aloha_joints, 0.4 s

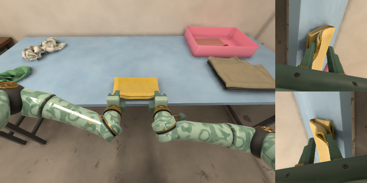R joints 53 31 -83 120 11 -105 27, 518 -93 45, 93 -1 -38, -38 -2 -93, 27. L joints 84 26 -117 119 31 -116 62, 524 98 41, 93 2 -37, 37 -1 93, 27. Torso joints 256. Base. Head 0 50. Camera 178 0 486, 64 0 -77, 0 -100 0
[1.462, 0.458, -2.041, 2.074, 0.548, -2.027, 1.084, 0.25, 0.919, 0.541, -1.443, 2.099, 0.187, -1.840, 0.468, 0.25, 0.256, 0.000, 0.000, 0.000, -0.002, 0.872]

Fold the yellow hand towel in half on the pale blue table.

[1.419, 0.476, -2.010, 2.141, 0.585, -2.102, 1.088, 0.24, 0.871, 0.546, -1.422, 2.164, 0.215, -1.904, 0.461, 0.25, 0.256, 0.000, 0.000, 0.000, -0.002, 0.872]
